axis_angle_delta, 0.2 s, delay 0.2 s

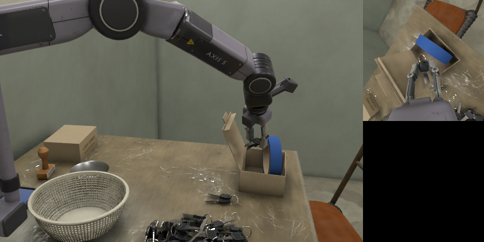R 427 -528 122, 52 -5 -85, -49 -83 -25, 24. Camera -337 -509 437, 92 19 -35, 20 -98 0

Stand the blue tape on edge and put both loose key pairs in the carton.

position: 0.0 -0.3 -3.3; rotation: 0.47 0.74 -0.48 1.1; gripper: 0.0
